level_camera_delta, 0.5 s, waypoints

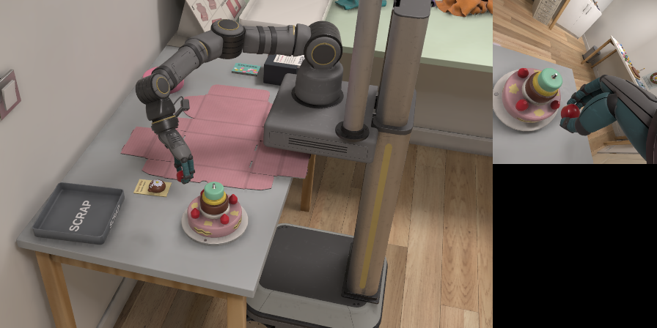R -140 974 1183, 0 100 1, 53 0 -85, 20, tips 12 23 104, 18 55 105, 4 56 105. Base. Camera 1120, 1 62 78, 100 -1 0

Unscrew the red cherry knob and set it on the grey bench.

R470586506500542500485t502511497i499495499m499495499 B500500500
